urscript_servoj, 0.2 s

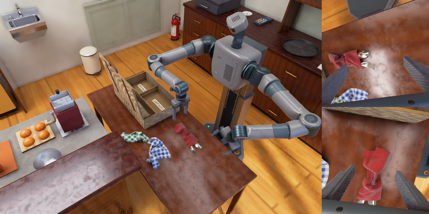R joints 83 18 -87 110 83 -93 2, 509 -1 161, 0 0 -100, -100 0 0, 91. L joints 102 76 -109 115 -69 68 -151, 479 354 190, -4 -42 -91, 8 90 -42, 127. Torso joints 785. Base. Camera 1254 864 1403, -39 -58 -71, -82 57 -1
servoj([1.4454, 0.3126, -1.5243, 1.9265, 1.4563, -1.6202, 0.0352]) # right
rq_move(73) # right
servoj([1.7780, 1.3177, -1.9110, 2.0113, -1.2006, 1.1920, -2.6435]) # left
rq_move(3) # left
set_torso([0.785])
set_base([0.000, 0.000, 0.0000])

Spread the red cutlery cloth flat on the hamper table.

servoj([1.4426, 0.3117, -1.5226, 1.9200, 1.4549, -1.6223, 0.0817]) # right
rq_move(81) # right
set_base([0.000, 0.000, 0.0004])
